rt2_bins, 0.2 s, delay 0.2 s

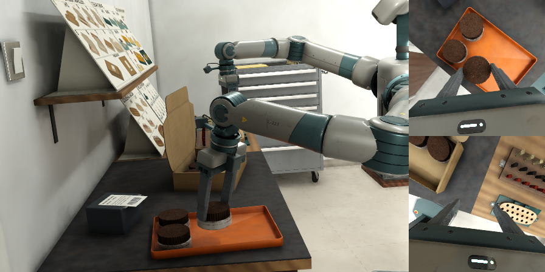R 677 -281 169, -1 0 -100, 42 -91 0, 100. L 580 533 93, 24 -13 -96, -47 -88 0, 79. Base. Camera 332 1547 519, 24 -94 -23, -97 -23 -8

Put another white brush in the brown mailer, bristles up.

0 128 128 128 128 128 128 56 128 90 134 128 127 125 117 128 128 128
